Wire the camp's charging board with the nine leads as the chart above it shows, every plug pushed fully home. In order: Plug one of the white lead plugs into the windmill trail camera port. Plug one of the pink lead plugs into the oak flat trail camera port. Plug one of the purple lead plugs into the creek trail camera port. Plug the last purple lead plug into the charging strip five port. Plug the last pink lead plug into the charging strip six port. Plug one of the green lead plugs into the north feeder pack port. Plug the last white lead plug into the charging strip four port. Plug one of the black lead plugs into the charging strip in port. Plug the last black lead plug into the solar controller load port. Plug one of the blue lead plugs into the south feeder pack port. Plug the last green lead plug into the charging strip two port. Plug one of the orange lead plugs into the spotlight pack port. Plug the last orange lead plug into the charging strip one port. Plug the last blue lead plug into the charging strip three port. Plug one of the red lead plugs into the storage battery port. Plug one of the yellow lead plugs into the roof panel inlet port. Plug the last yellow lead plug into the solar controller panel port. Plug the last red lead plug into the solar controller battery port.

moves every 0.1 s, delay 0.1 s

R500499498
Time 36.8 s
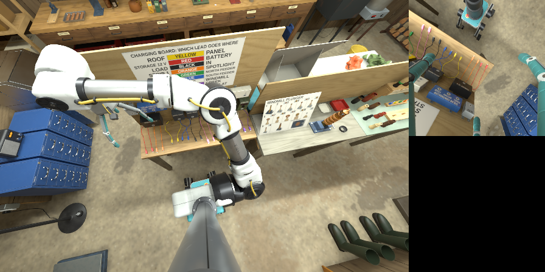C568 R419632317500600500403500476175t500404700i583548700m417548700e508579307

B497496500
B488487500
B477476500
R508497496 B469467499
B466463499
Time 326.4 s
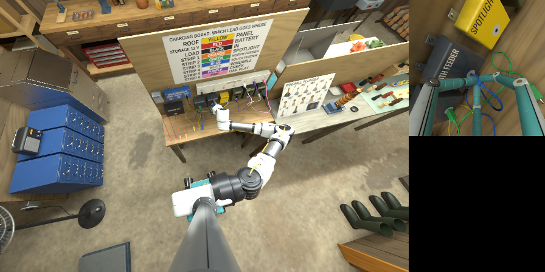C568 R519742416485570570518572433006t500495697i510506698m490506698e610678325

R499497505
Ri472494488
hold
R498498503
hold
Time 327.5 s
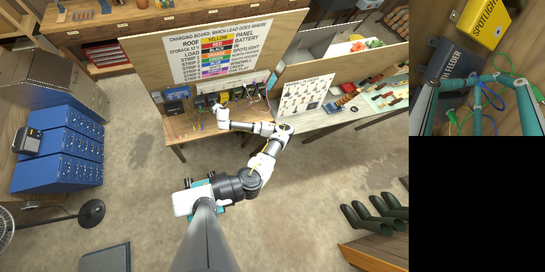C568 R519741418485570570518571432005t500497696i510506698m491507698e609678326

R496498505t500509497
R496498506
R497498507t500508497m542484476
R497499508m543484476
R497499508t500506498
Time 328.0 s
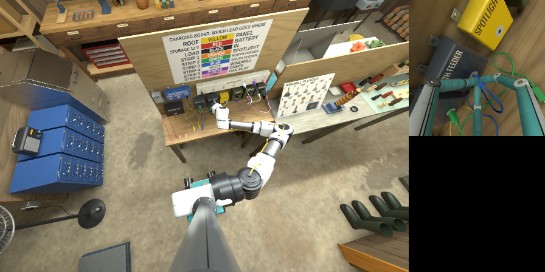C568 R518741418485570570518571432005t500499695i509508698m490508698e609678327

R497499509
R497499509t500505499m544484476
hold
hold
Rt500504499m544485476
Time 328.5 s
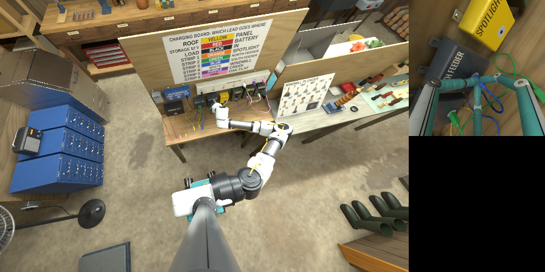C568 R518741420485570570518571432005t500499695i509509698m490508698e608678328

hold
Rt500503499
Ri456485475m545485475
Rt500502500i467486484m533486484
R498499503t500501500i488496496m512496496
R499499500t500499500i500500501m499500500
R499499499t500499500i501501500m499501500
R500499497t500497500i501501500m499501500
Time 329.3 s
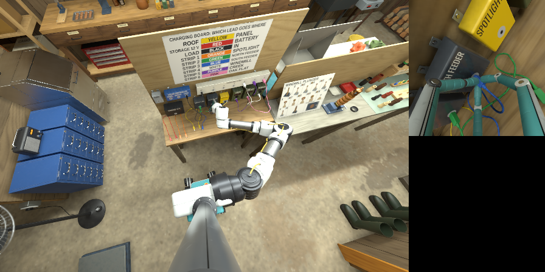C568 R518741419485570570518571432008t500498695i511509699m488509698e608678327

Rt500497500i501501499m499501500
R500498495t500496500i502502500m498502500
R500494493m498502500
R501490491t500499501i499500500m501500500
R504485487498504503500t500494502i499498500m501498500
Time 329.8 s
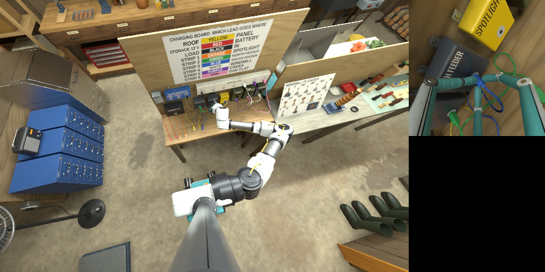C568 R519741417485570570518572433015t500494695i513511698m486511698e610678325

R506481484495509507500t500493503i500497501m501497501
R509479483491517514500t500492503m499498501
R512480484487526521500i501499501
R514484487482535527500t500497501i501500500
R515489490479543531500
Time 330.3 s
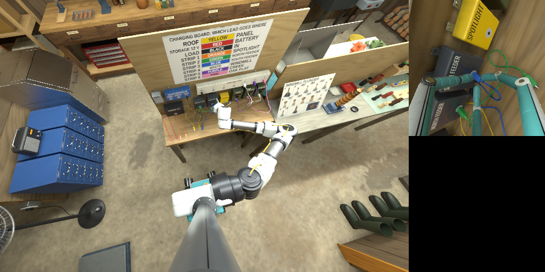C568 R522735412486573567498567426018t500485699i513508699m486508699e613676323

R516493492477549531500e502492501
R516496493477552530500
R516497494477554528500
R516499495477556526500
R516500495478558523500
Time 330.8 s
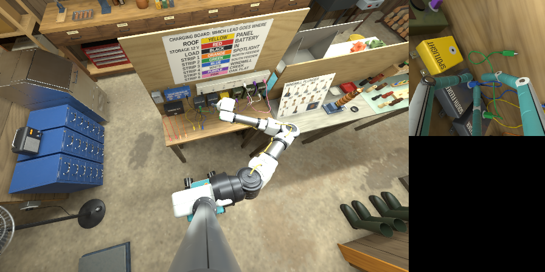C568 R529733408491586550428529436020t500484699i514509699m486508699e613673324

R516502495478559520500
R515505495479560517500
R514507496479561515500
R512509496480562512500e486505511
R511511497481563509500e483505513
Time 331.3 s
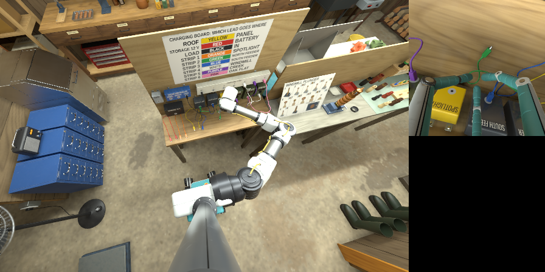C568 R536736405496596527401493508020t500484699i514509699m486508699e609675327

R507514498482563507500e481506514
R505517498482563504500
R501520499482563502500
R498522500483562500500
R495523501485558498500
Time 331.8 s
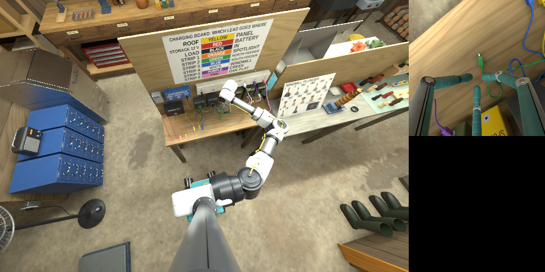C568 R539742403499600503444497583020t500484699i514509699m486508699e601678333

R494521501487550497500
R494516501490539497500
R495512500493527497500
R497506499496516498500
hold
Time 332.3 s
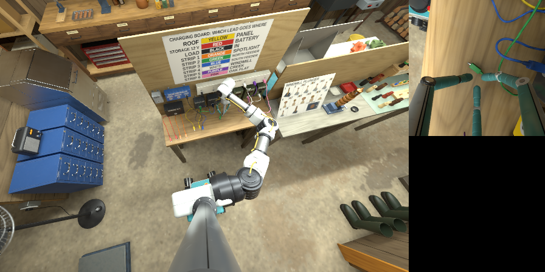C568 R537750403498599485506515599020t500484699i514509699m486508699e591682337

R499500499
hold
R499499499
hold
R499499498
R496501494
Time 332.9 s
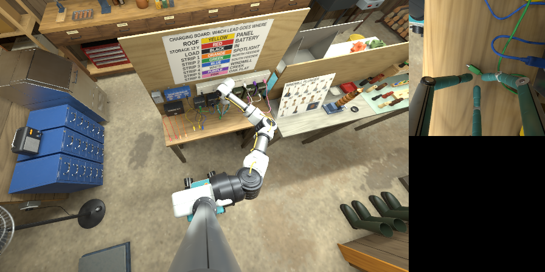C568 R537751403498599484512516598020t500484699i514509699m486508699e590683338

R493504489
R491507485501499500500e505502497
R490509484
R493511487
R495513492500499500500t500503500i498499500m502499500
